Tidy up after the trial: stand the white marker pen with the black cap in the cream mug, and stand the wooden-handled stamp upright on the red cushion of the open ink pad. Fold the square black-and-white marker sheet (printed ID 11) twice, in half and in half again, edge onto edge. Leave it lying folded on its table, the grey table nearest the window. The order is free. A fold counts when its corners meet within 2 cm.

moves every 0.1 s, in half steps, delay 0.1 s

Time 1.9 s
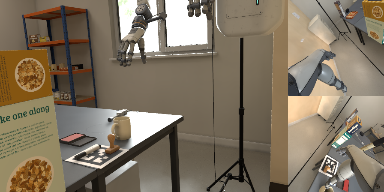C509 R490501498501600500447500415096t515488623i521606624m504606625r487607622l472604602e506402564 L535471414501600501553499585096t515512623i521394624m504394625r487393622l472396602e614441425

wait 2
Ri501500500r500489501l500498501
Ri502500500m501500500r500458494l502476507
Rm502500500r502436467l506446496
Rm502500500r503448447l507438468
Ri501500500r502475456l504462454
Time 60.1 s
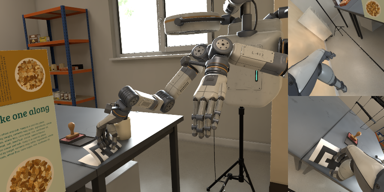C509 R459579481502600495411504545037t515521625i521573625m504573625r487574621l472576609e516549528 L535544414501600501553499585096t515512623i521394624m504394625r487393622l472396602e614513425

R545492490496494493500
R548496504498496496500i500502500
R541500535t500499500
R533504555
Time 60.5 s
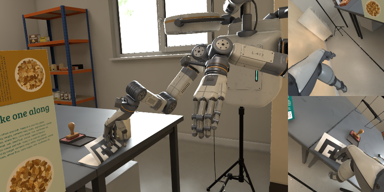C509 R469577481506599492409509541049t515515625i521579625m504579625r487579621l472581610e519552533 L535544414501600501553499585096t515512623i521394624m504394625r487393622l472396602e614513425

R525504552e512510557
R518504538
R508502519
hold
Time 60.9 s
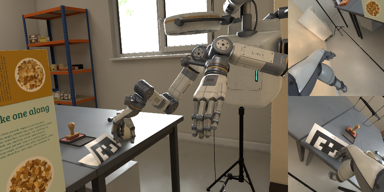C509 R473578491506599492409509541049t515515625i521579625m504579625r487580621l472581610e522554541 L535544414501600501553499585096t515512623i521394624m504394625r487393622l472396602e614513425

R500500500
hold
R496502502500498500500
R491510509500492500500
R489520513500490500500
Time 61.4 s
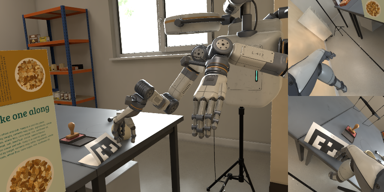C509 R473579491506599492409509540049t515515625i521579625m504579625r487579621l472581610e522554543 L535544414501600501553499585096t515512623i521394624m504394625r487393622l472396602e614513425

R489528513500492500500
R489530508
R491528505500498500500
R495526503
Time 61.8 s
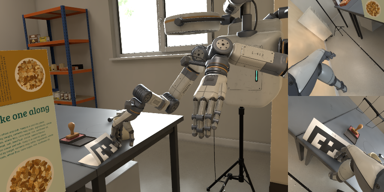C509 R471585494507599492407509535049t515515625i521579625m504579625r487580621l472581610e523554546 L535544414501600501553499585096t515512623i521394624m504394625r487393622l472396602e614513425

R498520501
R502514499
R504512498
hold
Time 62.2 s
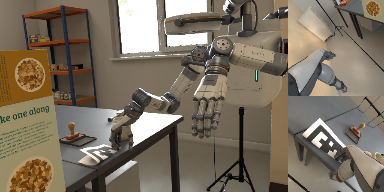C509 R470587494506600492407508535049t515515625i521579625m504578624r487580621l472581610e524555546 L535543414501600501553499585096t515512623i521394624m504394625r487393622l472396602e614513425

R504508498m500502502
R504500498
R508486498i500501501
R513472495m500502501
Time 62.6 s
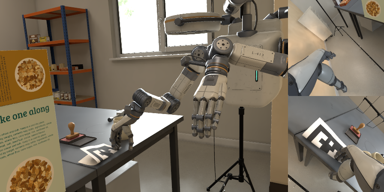C509 R470587494506600493407509535050t515515625i521579625m504580626r487580621l472581610e524555546 L535544414501600501553499585096t515512623i521394624m504394625r487393622l472396602e614513425

R522462491m500500499
R526464482i500499500m500499499
R513474464
R494486445
